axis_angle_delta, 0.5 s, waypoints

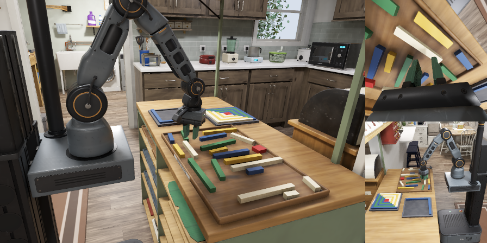R 433 17 70, 0 0 -100, -73 68 0, 26. Base. Camera 103 -757 435, 33 88 -35, 94 -35 2

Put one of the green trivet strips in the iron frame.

position: -4.1 -17.4 -0.6; rotation: -0.01 0.01 1.00 33.0
base: 0.0 0.0 0.0
